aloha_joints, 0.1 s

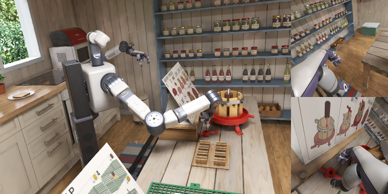R joints 23 61 -1 78 94 -94 -70, 483 -493 76, 0 0 -100, 41 91 0, 54, tips 15 12 124, 24 81 125, 6 81 125, -10 40 66, -22 39 59. L joints 68 79 -42 120 77 -70 60, 519 316 302, 20 -37 -91, -97 -22 -12, 58, tips 14 -10 125, 24 -84 125, 6 -83 125, -10 -40 66, -21 -39 60. Torso joints 620. Base. Camera -342 -1540 744, 39 86 -34, 89 -44 -11
[1.181, 1.379, -0.733, 2.096, 1.347, -1.230, 1.042, 0.61, 0.014, -0.010, 0.125, 0.024, -0.084, 0.125, 0.006, -0.083, 0.125, -0.010, -0.040, 0.066, -0.021, -0.039, 0.060, 0.394, 1.070, -0.024, 1.363, 1.644, -1.644, -1.218, 0.57, 0.015, 0.012, 0.124, 0.024, 0.081, 0.125, 0.006, 0.081, 0.125, -0.010, 0.040, 0.066, -0.022, 0.039, 0.059, 0.620, 0.000, 0.000, 0.000]

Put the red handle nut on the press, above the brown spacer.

[1.182, 1.378, -0.733, 2.096, 1.346, -1.231, 1.042, 0.61, 0.015, -0.009, 0.125, 0.024, -0.084, 0.125, 0.006, -0.083, 0.125, -0.010, -0.040, 0.066, -0.021, -0.039, 0.060, 0.391, 1.058, -0.033, 1.345, 1.637, -1.642, -1.251, 0.56, 0.015, 0.012, 0.124, 0.024, 0.081, 0.125, 0.006, 0.081, 0.125, -0.010, 0.040, 0.065, -0.021, 0.039, 0.059, 0.620, 0.000, 0.000, 0.000]
